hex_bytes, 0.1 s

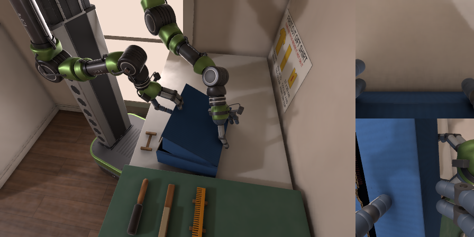R -22 562 531, 75 65 -13, 62 -76 -21, 48, tips 0 -34 146, 12 31 147, -12 31 147. L 198 653 477, 45 88 -15, -40 4 -92, 105, tips 0 61 146, 12 -61 147, -12 -62 147. Base. Camera 730, -1 76 65, 100 2 0

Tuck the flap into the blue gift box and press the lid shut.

7FE7E281F8147FC7FF9D28008008008008008008008008008008008008008008003ED800818807800800800800800800800800800
